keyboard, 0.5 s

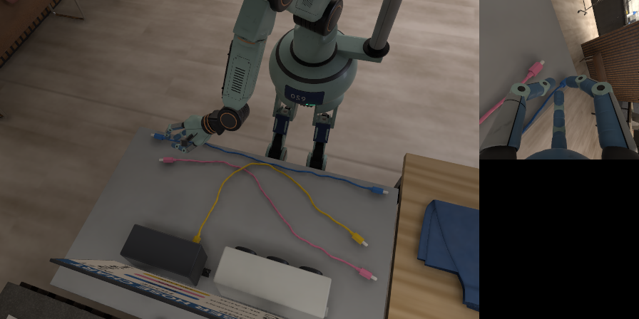R -274 928 644, -81 58 9, -19 -41 89, 19, tips 0 -15 147, 19 11 146, -14 8 147. Base. Camera 1864, -6 85 52, 100 7 0

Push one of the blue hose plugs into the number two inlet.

> a22 f39 w46 e11 l1
